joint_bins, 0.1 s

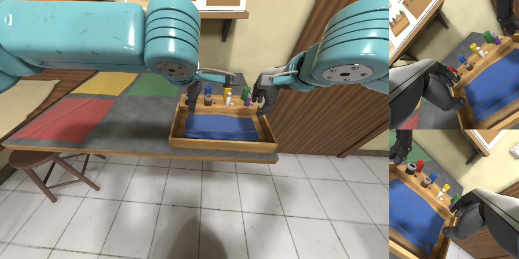R joints 122 45 -79 123 62 -90 75, 583 -153 128, 14 1 -99, 99 1 14, 40, tips 15 20 124, 21 74 126, 4 74 125. L joints 132 22 -91 112 65 -90 90, 583 33 128, 14 0 -99, -99 -1 -14, 40, tips 15 -19 124, 21 -75 125, 4 -74 125. Torso joints 84. Base. Head 4 46. Camera 260 6 352, 69 5 -72, 7 -100 0

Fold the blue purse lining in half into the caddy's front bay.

124 125 126 122 127 130 126 83 128 132 128 128 123 128 128 124 128 124 129 126 125 127 131 125 84 129 123 128 128 132 128 128 133 128 128 128 128 128 128 128
